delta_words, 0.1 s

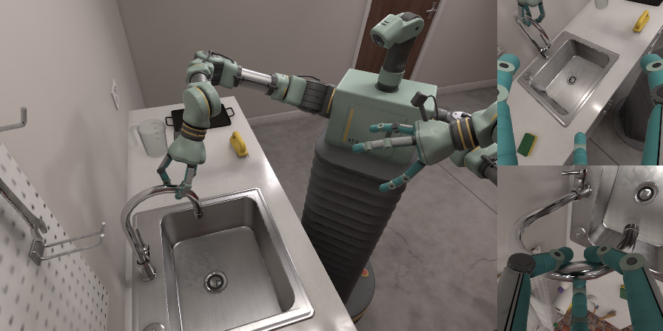R -186 556 525, -32 87 -37, 95 31 -10, 20, tips 0 -18 145, 15 5 145, -18 9 147. L 280 418 503, -74 58 34, 28 -20 94, 142, tips 0 82 147, 71 -41 147, -71 -41 147. Camera 883, 0 67 74, 100 0 0

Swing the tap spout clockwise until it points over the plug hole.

R right 8 up 2 near 15 tipnear 2 cw 4 tipright 1 close 15t500501500i497501499m507497496 L right 1 tipaway 0
